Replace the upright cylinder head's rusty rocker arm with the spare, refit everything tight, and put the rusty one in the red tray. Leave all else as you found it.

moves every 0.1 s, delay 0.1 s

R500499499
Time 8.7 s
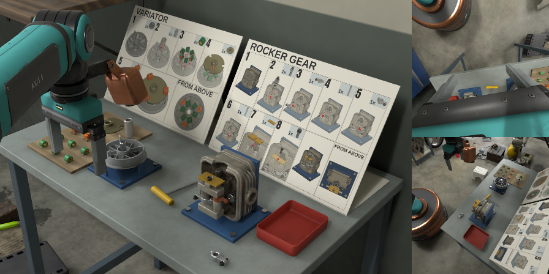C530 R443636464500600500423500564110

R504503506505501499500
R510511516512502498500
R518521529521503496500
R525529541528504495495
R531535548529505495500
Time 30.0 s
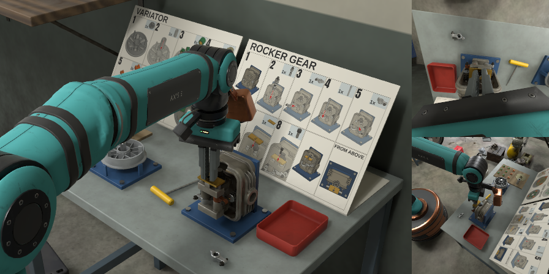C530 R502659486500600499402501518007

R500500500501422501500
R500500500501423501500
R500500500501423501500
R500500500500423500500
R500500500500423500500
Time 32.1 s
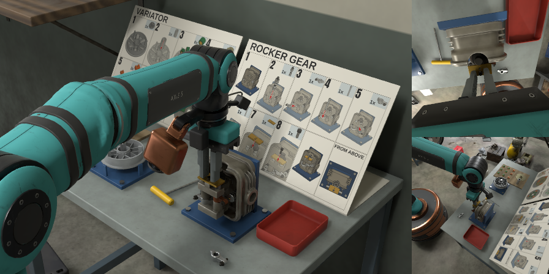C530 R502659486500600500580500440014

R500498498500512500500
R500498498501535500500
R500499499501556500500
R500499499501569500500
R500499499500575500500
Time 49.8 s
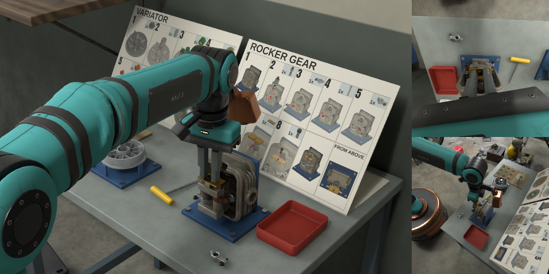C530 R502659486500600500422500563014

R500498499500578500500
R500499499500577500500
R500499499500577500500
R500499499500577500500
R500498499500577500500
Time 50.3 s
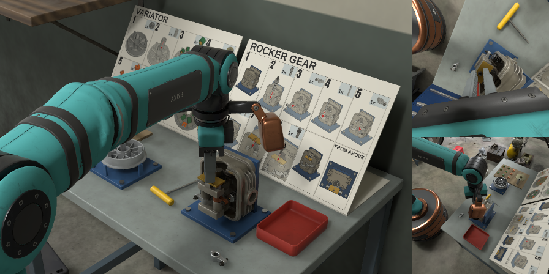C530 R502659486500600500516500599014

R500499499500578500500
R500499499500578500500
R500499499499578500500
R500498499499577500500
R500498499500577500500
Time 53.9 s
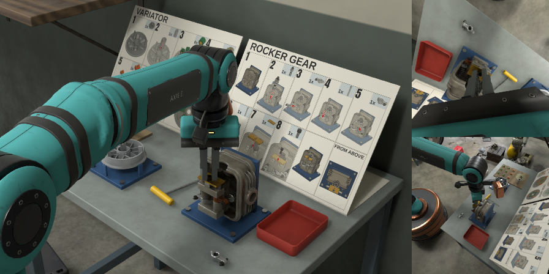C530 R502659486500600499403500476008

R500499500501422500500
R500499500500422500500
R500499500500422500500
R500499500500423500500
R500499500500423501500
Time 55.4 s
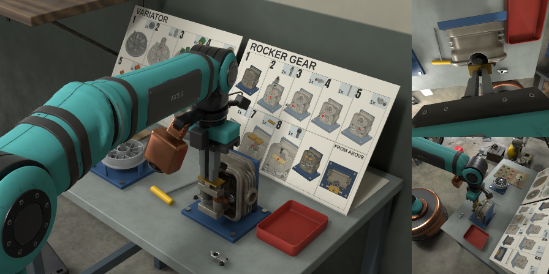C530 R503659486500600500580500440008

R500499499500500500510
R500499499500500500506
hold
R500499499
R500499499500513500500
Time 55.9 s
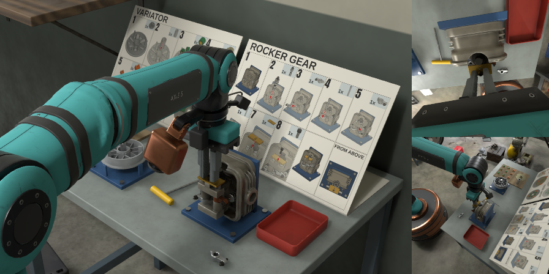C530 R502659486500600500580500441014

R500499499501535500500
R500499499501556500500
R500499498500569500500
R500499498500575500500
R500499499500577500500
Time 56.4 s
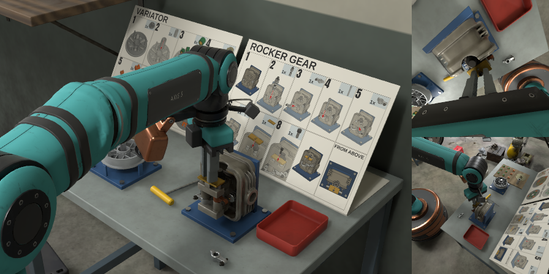C530 R502659486500600500526500403014

R500498499501578500500
R500498499501578500500
R500498498501577500500
R500499498500577500500
R500499499500577500500
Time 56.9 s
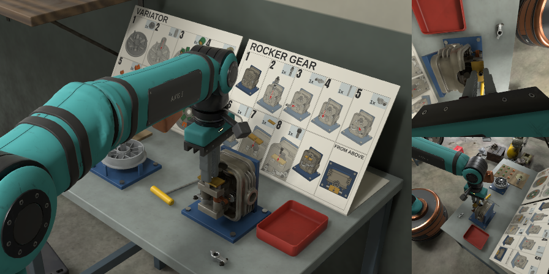C530 R503659486500600500429500430014

R500499499500578500500
R499498499500578499500
R499498499500577499500
R499498499500577499500
R500499499501577499500
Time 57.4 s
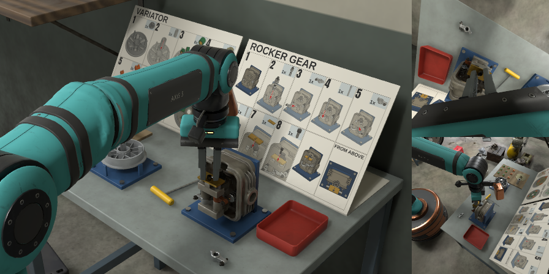C530 R502659486500600499407500536014

R500499499501578499500
R500499499500578500500
R500499499500577500500
R500499499500577500500
R500499499500577500500
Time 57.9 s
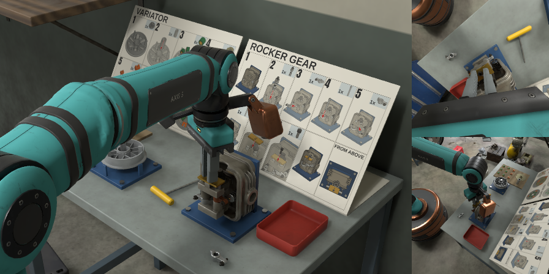C530 R503659486500600500474500597014

R500498499500578500500
R500498499500578500500
R500498499499577500500
R500499499499577500500
R500499499500577500500
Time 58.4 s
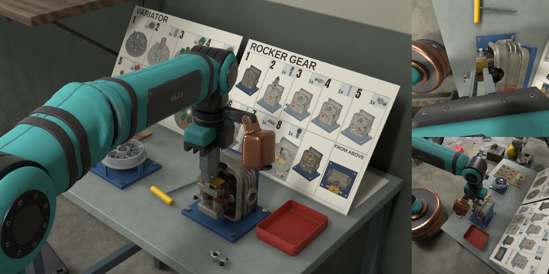C530 R503659486500600500578500563014

R500499499500578500500
R500498498500578500500
R500498499500565500500
R500499499500542500500
R500499499500521500500
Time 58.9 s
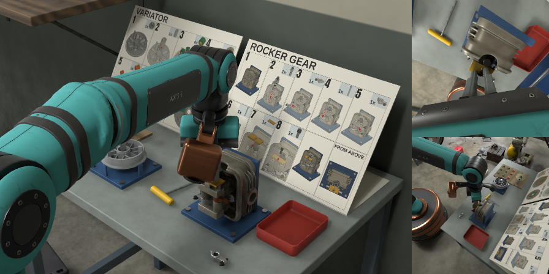C530 R503659486501600500599499485014

hold
hold
hold
hold
R500499499500500501485
hold
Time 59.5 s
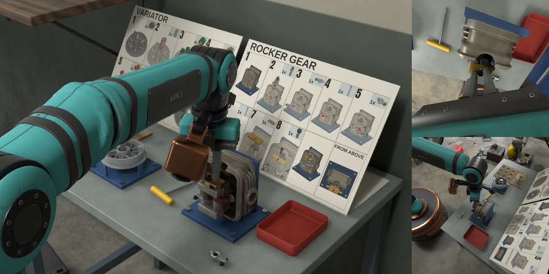C530 R503659486500600500598500478011

hold
hold
R500499499500487500500
R500499499500465500500
R500499499501444500500
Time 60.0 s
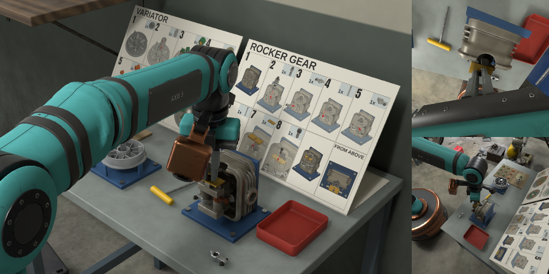C530 R502659486500600499599500490008

R500499499501431500500
R500499499501426500500
R500499499500424499500
R500499499500423499500
R501499499501423499500
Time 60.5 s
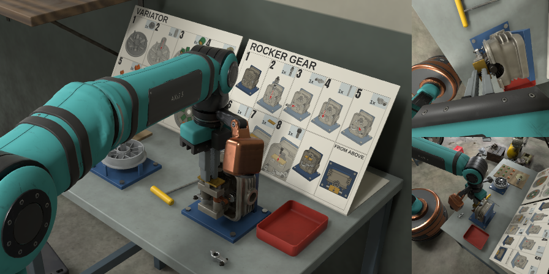C530 R502659486500600499565501576008

R501499499501422500500
R501499499501422500500
R501499499501422500500
R501499499501423500500
R501499499501423500500
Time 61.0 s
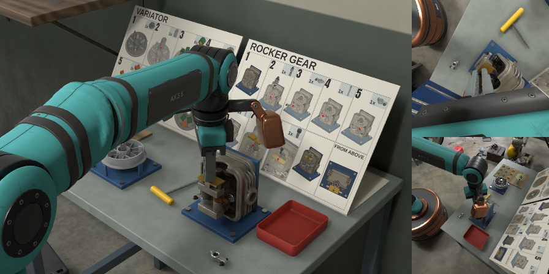C530 R502659486500600499466501594008

R501499500501423500500
R501499500501423500500
R501499500501423500500
R500499500501422500500
R500499500501422500500
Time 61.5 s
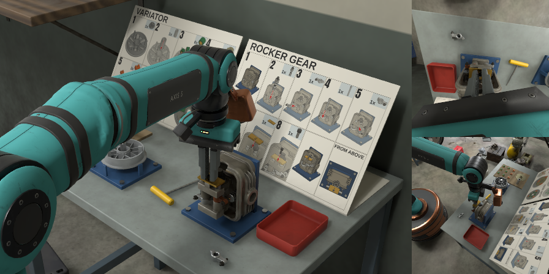C530 R502659486500600499402500518008

R500499500501422501500
R500499500501423501500
R500499500500423501500
R500499500500423500500
R500499500500423500500
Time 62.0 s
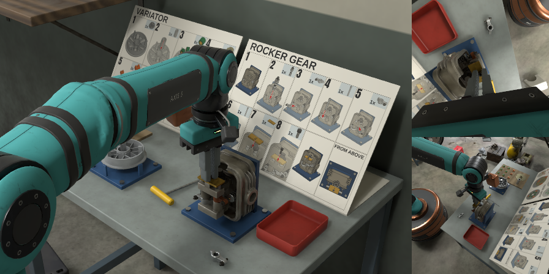C530 R502659486500600500435500424008

R500499500500422501500
R500499499500422501500
R500499499500422501500
R500499499500423500500
R500499499500423500500
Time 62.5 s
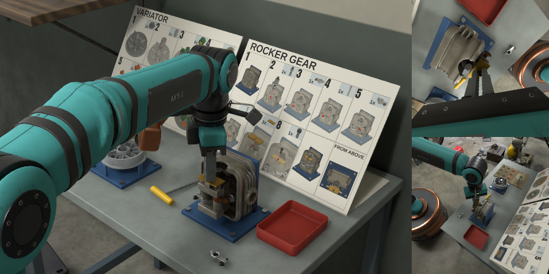C530 R503659486500600500534500406008

R500499499500435500500
R500499499500457500500
hold
hold
hold
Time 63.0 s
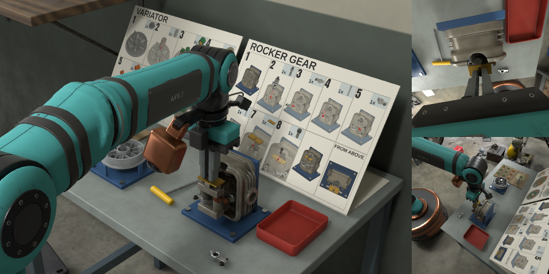C530 R502659486500600500580500440008

hold
hold
R500499499500500500510
R500499499500500500506
hold
hold
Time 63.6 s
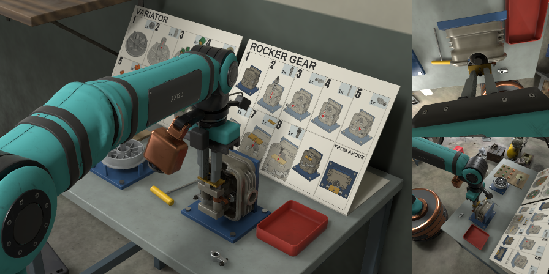C530 R503659486500600500580500440014

R500499499500512500500
R500499499500532500500
R500499499500552500500
R500499499500565500500
R500499499500570500500
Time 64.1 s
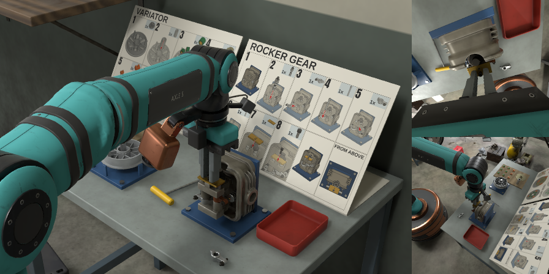C530 R503659486500600499547500412014

R500499499500572499500
R500498498501572499500
R499498498501572499500
R499498498501572500500
R500499499501572500500
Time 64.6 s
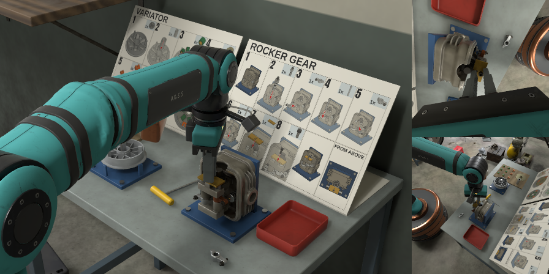C530 R502659486500600500463500407014

R500499499501572500500
R500499499500572500500
R500498499500572500500
R500498499500573500500
R500499499500573500500
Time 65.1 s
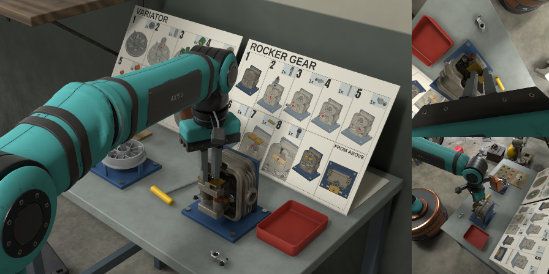C530 R503659486500600499402500479014

R500499499500572499500
R500499499500572499500
R500499499500572499500
R499498499500572499500
R499498499500572500500
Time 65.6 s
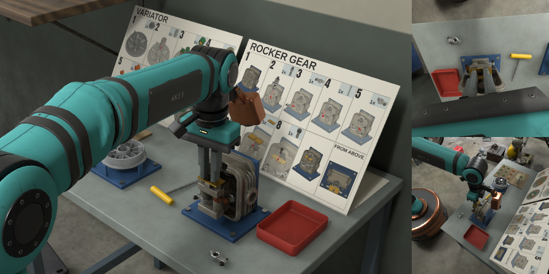C530 R503659486500600500435500576014

R499498499500572500500
R500499499500573500500
R500499499500573499500
R500499499500572499500
R500498499500572500500
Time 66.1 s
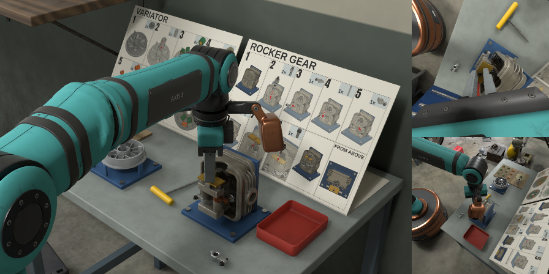C530 R502659486500600500527500596014

R500498498500572500500
R500499498500572500500
R500499499500572500500
R500499499500572500500
R500498499500572501500
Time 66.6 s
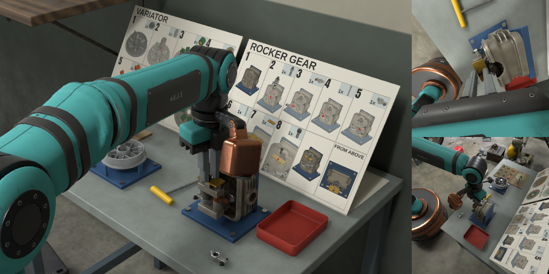C530 R502659486501600500591499541014

R500498499500561501500
R500499499500540501500
R500499499500520500500
hold
hold
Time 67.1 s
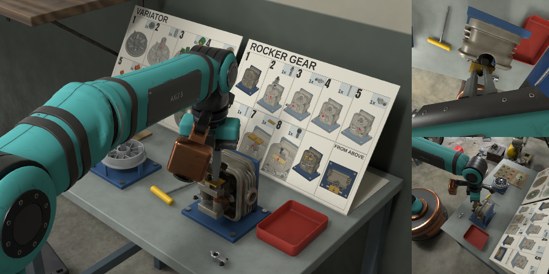C530 R502659486500600500598500479014

hold
hold
R500499499500500500485
hold
hold
hold
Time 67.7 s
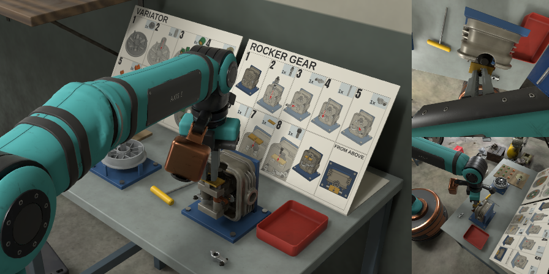C530 R502659486500600500597500478008

R500499499500489500500
R500499499500469500500
R500499499500450500500
R500499499500438500500
R500499499500433500500
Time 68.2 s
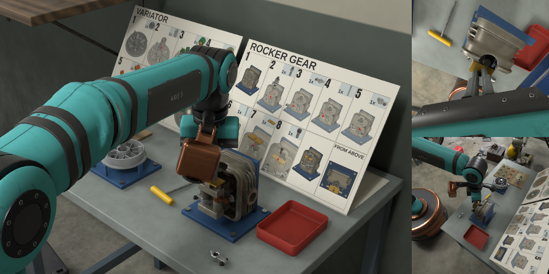C530 R502659486500600500598500520008

R500499499500431500500
R500499499500431500500
R500499499500431500500
R500499499501431500500
R501499499501430500500
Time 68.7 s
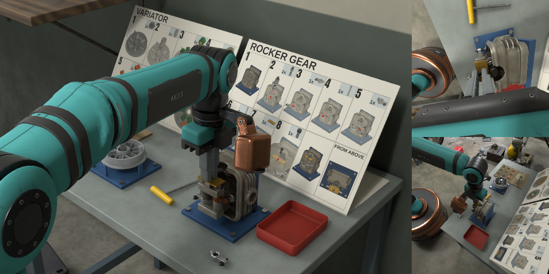C530 R502659486500600499551501586008

R501499499501430500500
R501499499501430500500
R501499499501431500500
R500499499501431500500
R500498499501442500500
